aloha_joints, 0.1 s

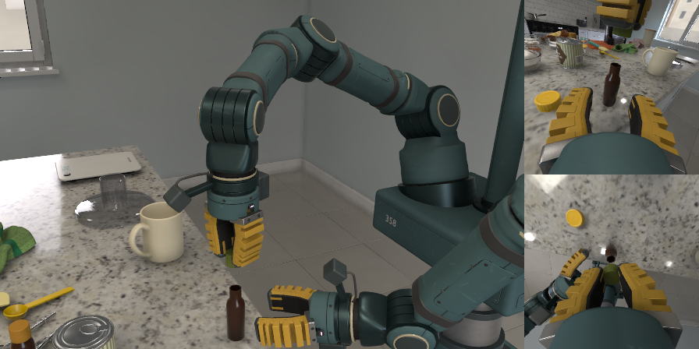R joints -9 62 35 64 -49 78 -152, 629 72 149, 0 0 -100, 36 -93 0, 17. L joints 29 52 16 121 124 54 -17, 587 108 51, 76 -64 -14, -65 -76 0, 50. Torso joints 151. Camera 851 638 500, -40 -84 -36, -91 42 1
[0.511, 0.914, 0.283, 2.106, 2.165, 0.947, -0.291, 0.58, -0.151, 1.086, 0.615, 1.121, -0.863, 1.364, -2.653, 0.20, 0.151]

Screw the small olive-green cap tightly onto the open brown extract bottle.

[0.504, 0.919, 0.285, 2.097, 2.172, 0.942, -0.291, 0.56, -0.151, 1.087, 0.615, 1.121, -0.863, 1.364, -2.652, 0.07, 0.151]
